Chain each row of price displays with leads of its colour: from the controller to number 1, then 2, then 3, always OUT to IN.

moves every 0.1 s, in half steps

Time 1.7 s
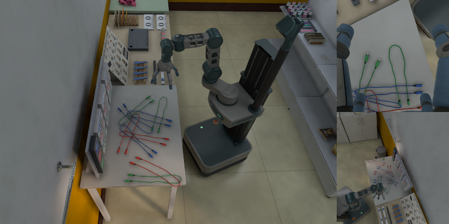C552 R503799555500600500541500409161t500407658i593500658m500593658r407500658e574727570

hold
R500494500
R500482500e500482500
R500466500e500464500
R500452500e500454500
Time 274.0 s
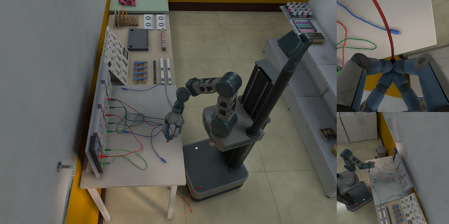C552 R508800441473582449537460416004t500486655i514500655m500508652r491500652e575708455

R443414506498560500500
R429436499498560502500
R412460492498558502500
R397484486500556502500
R387502482500552502500
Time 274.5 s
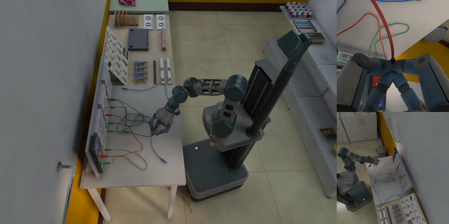C552 R486788440451581468490459409004t500486655i514500655m500508652r491500652e582707449

R383514481500550502500
R381522483500548502500
R381532483502540502500
R381544483502532502500
R381556485502526502500
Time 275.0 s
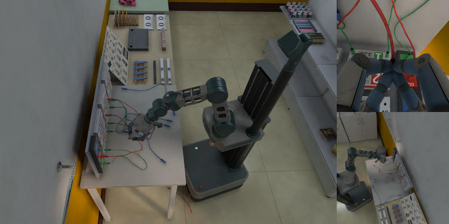C552 R455796435443581487459458419004t500486655i514500655m500508652r491500652e561711449

R382562487502520502500
R394558490502516500500
R409552493500512500500
R434538494500508502500
R458526497500506502500
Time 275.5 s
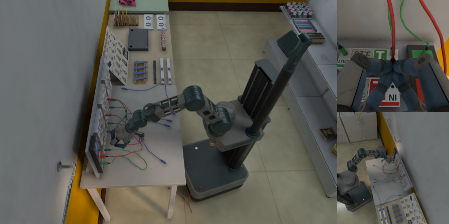C552 R432808433442581494450458424004t500486655i514500655m500508652r491500652e536723445

R480514498
Rt500523485i465500473m500472478r528500478
Rt500518489i471500480m500479485r521500485
Rt500513493i479500487m500486491r514500491
Rt500510495i483500490m500490494r510500494
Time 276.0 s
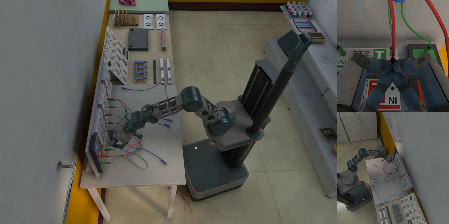C552 R431809433441581495449458425004t500486655i514500655m500509653r491500653e533724445

hold
hold
R490486500502500500500
R480470498
R472464496
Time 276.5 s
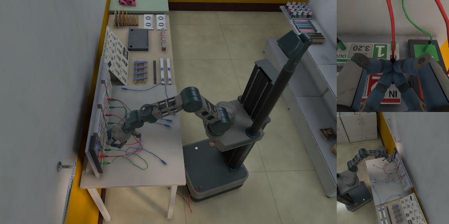C552 R429806433441581495449459424005t500486655i514500655m500509653r490500653e532724445

R468470495e486512499
R472482498
R480492498500500502500
R488496499500500508500
R492494500499500514500
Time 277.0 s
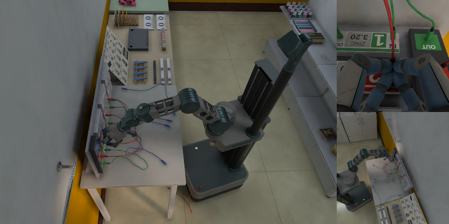C552 R423802432439579495451457424005t500485655i514500655m500509653r490500653e530726445

R488492499499500514500t500513493i479500487m500485490r515500491
R482492500498500510500t500516491i474500483m500481487r519500487
R481496502491500506500t500519488i471500479m500477483r523500483
R481494504481502504500t500522486i467500475m500474479r526500480
R484496509475502503500t500524484i464500472m500471476r529500477
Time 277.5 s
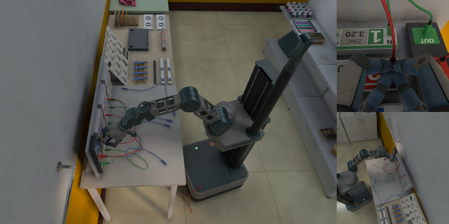C552 R422801432436576489452449429004t500485655i514500655m500508652r491500652e530726446

R484496509475500503500t500525483i462500470m500469475r530500475
R485496505493500505500
R488498498513500505500
R491498492528500504500
R490498492532500505500
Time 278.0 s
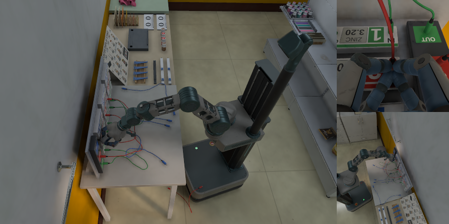C552 R421801432436576493452453426004t500485655i514500655m500508652r491500652e530726446

R489498494528500504500
R488498498518500504500
R487498501501500504500
R487498505487500503500
R487498505487500503500
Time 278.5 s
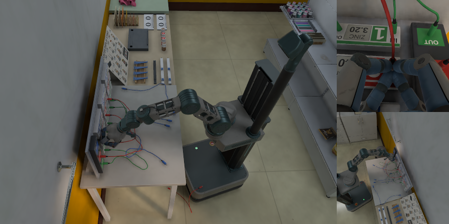C552 R421801432436577496453456424004t500485655i514500656m500508652r491500652e530727443

R485498503491500504500
hold
hold
R492498500
R498500502
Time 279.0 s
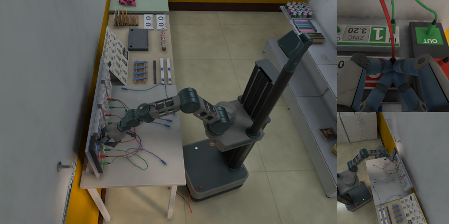C552 R421801432435576495453454425004t500485655i514500656m500508652r491500652e530726445

R502500500
R506500501
R506500501t500523485i465500472m500472478r528500478
Rt500519489i471500479m500478484r522500485
Rt500521486i467500475m500475480r525500481
R506500501t500524484i464500471m500471476r529500477
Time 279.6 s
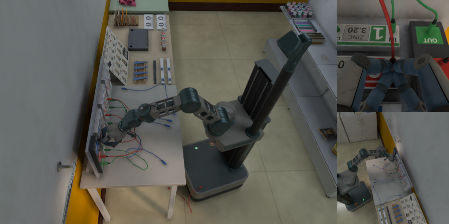C552 R421801432434575494454453425004t500485655i514500656m500508652r491500652e531726445

Rt500525483i462500469m500470474r530500475
hold
R504500501
Rt500522485i466500473m500473478r527500479
R502500500t500510494i482500488m500489492r511500492
Rt500495501i503500499m500509503r491500503
R502500502t500489502i512500502m500517505r484500505
Rt500488503i514500503r485500505
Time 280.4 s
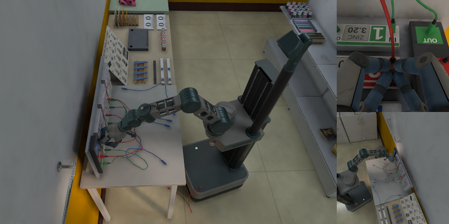C552 R421801432434575494454453425013t500482655i516500655m500514654r486500654e531726445

R502500500t500489503i514500503r487500504
R502494500t500496501i507500502m500509503r489500504
R506490501t500501500i501500500m500509503r488500504
R514484501i498500499m500508502r489500503
R526480501m500507502r490500503
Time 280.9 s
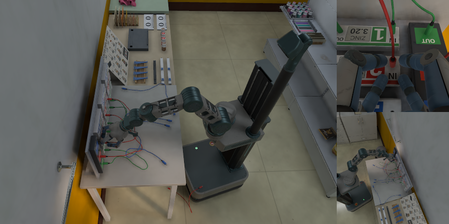C552 R424799432434575494453453425034t500474658i527500658m500527658r472500658e533724445

R543478501500504498500m500501500r494500501
R563478501501510496500i499500500m500498500r502500500
R580482497500518492500m500497499r505500499
R597492498501528488500
R609502496499538484500
